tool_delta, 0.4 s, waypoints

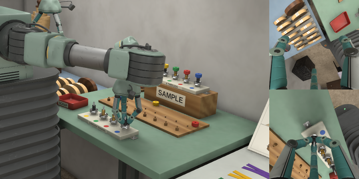R -11 504 1273, -1 100 0, -95 -1 32, 12, tips 0 -14 146, 12 7 146, -13 7 146. L -344 299 1701, 0 100 0, 67 0 -75, 142, tips 0 82 147, 71 -41 147, -71 -41 147. Base. Camera 559, 1 30 95, 100 -4 0

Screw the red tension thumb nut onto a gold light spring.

R494490468500500496521t500490500i509505500m492505500 L500500500 B500500500
